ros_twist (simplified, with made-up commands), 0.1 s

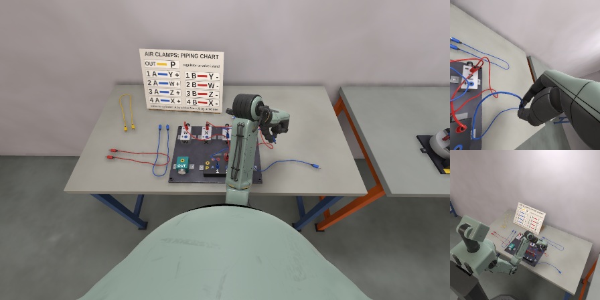R 578 -185 194, -16 -23 -96, 73 -68 4, 0, tips 20 44 148, 23 70 151, 8 54 75, -13 52 67. Base. Head 0 56. Camera 102 0 811, 56 0 -83, 0 -100 0

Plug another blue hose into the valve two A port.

twist: {linear: {x: -0.056, y: 0.119, z: 0.000}, angular: {x: 0.48, y: -0.50, z: -0.43}}
gripper: {position: 0.000}
thumb: {thumb_x: 0.000, thumb_y: 0.000, thumb_z: 0.000}
index: {index_x: 0.000, index_y: 0.000, index_z: 0.000}
middle: {middle_x: 0.000, middle_y: 0.000, middle_z: 0.000}
ring: {ring_x: 0.000, ring_y: 0.000, ring_z: 0.000}
cmd_vel: {linear: {x: 0.000, y: 0.000}, angular: {z: 0.00}}
head: {pan: 0.00, tilt: 0.00}
